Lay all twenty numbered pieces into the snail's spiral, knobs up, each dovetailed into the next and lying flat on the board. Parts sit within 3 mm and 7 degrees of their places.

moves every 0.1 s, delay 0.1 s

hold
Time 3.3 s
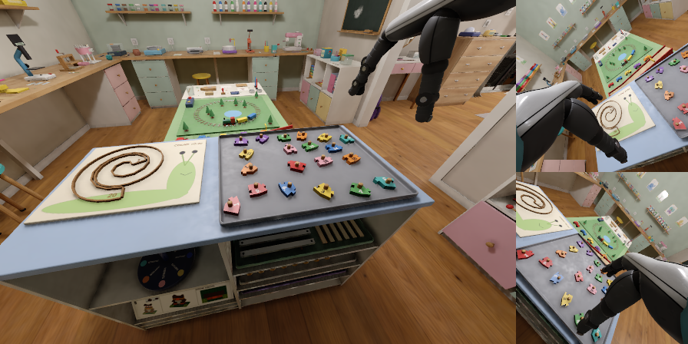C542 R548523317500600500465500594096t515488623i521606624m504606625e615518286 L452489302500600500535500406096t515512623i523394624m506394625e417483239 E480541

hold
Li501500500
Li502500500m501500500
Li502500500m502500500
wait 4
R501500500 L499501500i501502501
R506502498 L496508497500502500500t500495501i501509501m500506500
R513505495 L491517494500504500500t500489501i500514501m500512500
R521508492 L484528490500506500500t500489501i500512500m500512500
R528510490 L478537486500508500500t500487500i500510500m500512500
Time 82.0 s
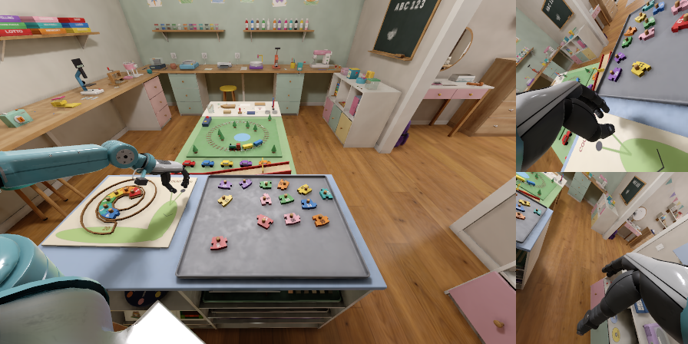C541 R630545214500600500549500587096t515488623i521606624m504606625e592528134 L432616363500600499437499423023t515472624i524435625m506434625e380543292 E529541

L560499520
L560500521
L560500521e537505540
L559500520501500500500e538503536
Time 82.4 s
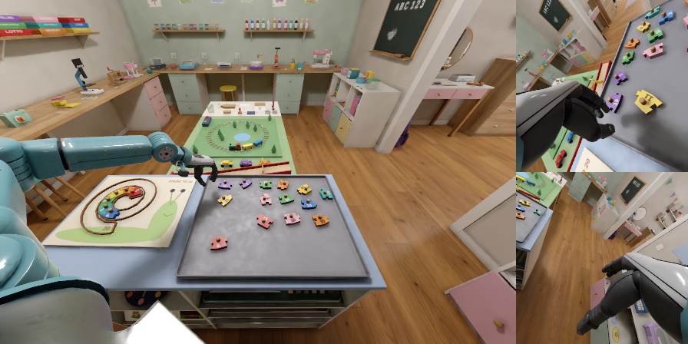C541 R630545214500600500549500587096t515488623i521606624m504606625e592528134 L457616372500600498437499423023t515472624i524435625m506434625e393546309 E529541

L556499518e541503533
L548501515501501500500
L539501513
L525506509
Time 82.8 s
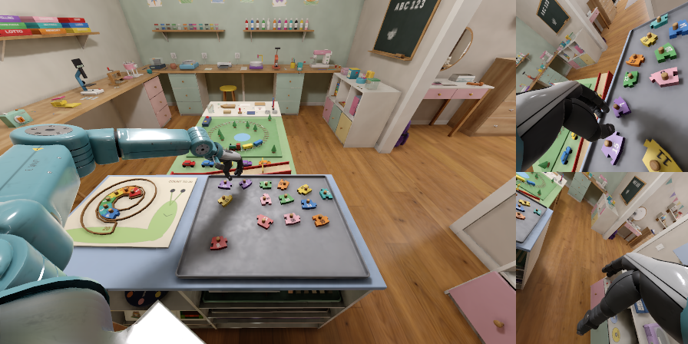C541 R630545214500600500549500587096t515488623i521606624m504606625e592528134 L477616378500600499436499423023t515472624i524435625m506434625e405548319 E529541

L515509505
L506507502
hold
hold
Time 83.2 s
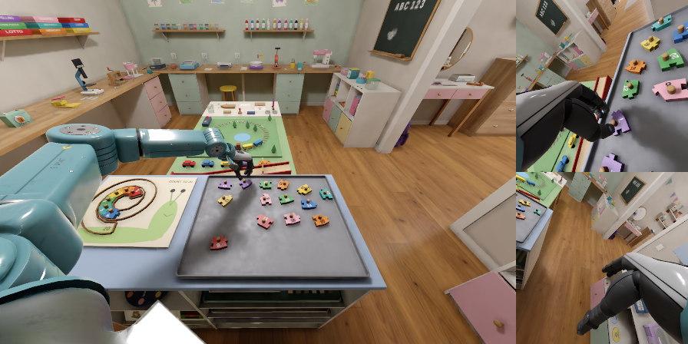C541 R630545214500600500549500587096t515488623i521606624m504606625e592528134 L485618381500600500436500423023t515472624i524435625m506434625e412549322 E529541

L499508500t500497500i500502500m500503500
L499516500t500495500i500504500m500505500
L499518500t500495500m500505500
L500513500t500496500i500504500m500505500
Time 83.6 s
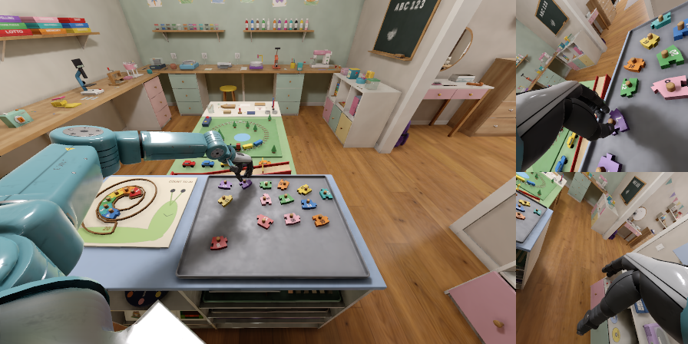C541 R630545214500600500549500587096t515488623i521606624m504606625e592528134 L485623381500600500436500423016t515469624i524437625m506438625e413552322 E529541

L500507500t500496500i500504500m500505500
Lt500496500i500504500m500505500
L500500500t500496500i500504500m500505500
Lt500496500i500504500m500505500
